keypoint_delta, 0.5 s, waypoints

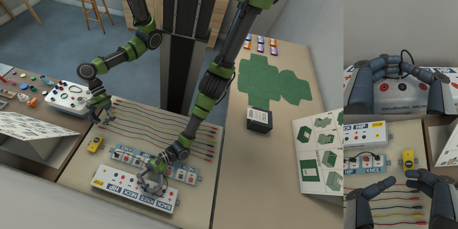R -297 683 355, -15 82 -56, -96 1 27, 17, tips 0 -18 129, 12 16 131, -12 17 131. L -65 731 70, -37 -2 -93, -93 0 37, 0, tips 0 9 127, 12 -8 131, -12 -9 130. Base. Camera 810, 5 85 52, 100 -6 0

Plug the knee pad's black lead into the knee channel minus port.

R501500501494499501503499498t500499500i500500500m500500500 L501493521500500500500500500t500484488i500517488m500517489 B500500500
